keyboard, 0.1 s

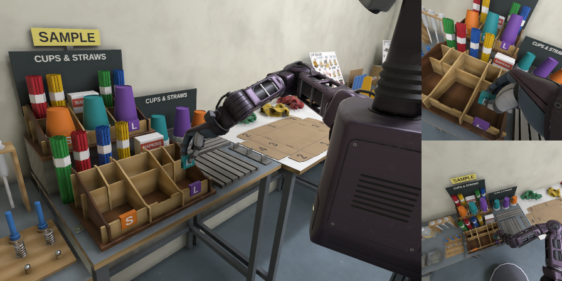R -47 338 667, -30 91 -28, -67 1 75, 7, tips 12 29 105, 20 49 106, 5 50 105, -9 35 47, -18 35 43. Base. Camera 452, 2 39 92, 100 -5 0

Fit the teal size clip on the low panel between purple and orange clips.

> a11 f9 s18 x7
